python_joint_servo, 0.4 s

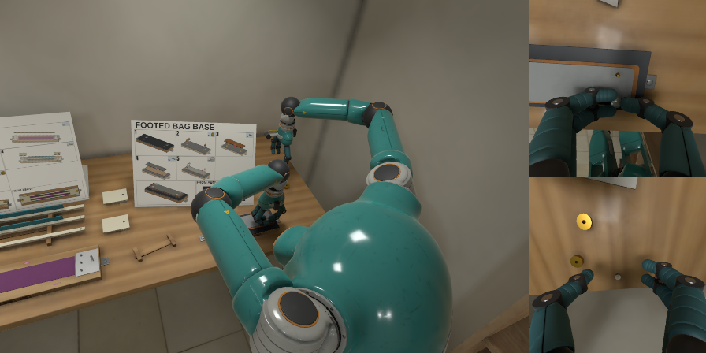R joints 73 83 -70 86 -85 76 -129, 482 -453 888, 0 -1 -100, 85 -52 1, 68, tips 0 -43 146, 12 42 146, -12 41 147. L joints 100 0 -86 74 -94 76 -25, 340 -190 834, 0 -1 -100, -50 -87 1, 4, tips 0 12 129, 12 -9 131, -12 -9 131. Torso joints 469. Base. Camera -6 478 1700, 38 -65 -66, -79 -60 14
right.servo_j([1.266, 1.454, -1.227, 1.509, -1.492, 1.334, -2.247])
right.gripper.move(0.068)
right.move_thumb(0.000, -0.043, 0.146)
right.move_index(0.012, 0.042, 0.146)
right.move_middle(-0.012, 0.041, 0.147)
left.servo_j([1.745, 0.005, -1.505, 1.295, -1.636, 1.332, -0.440])
left.gripper.move(0.004)
left.move_thumb(0.000, 0.012, 0.129)
left.move_index(0.012, -0.009, 0.131)
left.move_middle(-0.012, -0.009, 0.131)
torso.move(0.469)
base.move(0.000, 0.000, 0.000)

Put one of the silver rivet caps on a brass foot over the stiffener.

right.gripper.move(0.069)
right.move_thumb(0.000, -0.044, 0.146)
right.move_middle(-0.012, 0.042, 0.147)
left.gripper.move(0.009)
left.move_thumb(0.000, 0.015, 0.129)
left.move_index(0.012, -0.012, 0.131)
left.move_middle(-0.012, -0.012, 0.131)
